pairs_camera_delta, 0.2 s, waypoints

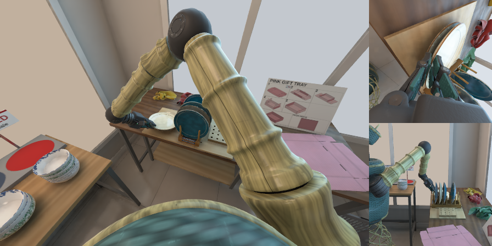R -212 10 788, 54 22 82, 55 -82 -15, 8. Base. Head -11 43. Camera 609, 0 -73 -68

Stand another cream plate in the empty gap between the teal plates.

position x=-4 y=+1 z=-4 rotation rx=+1.7 ry=+1.2 rz=-2.0 grip=-8 | base forward=+0 left=+0 turn_left=+0.0
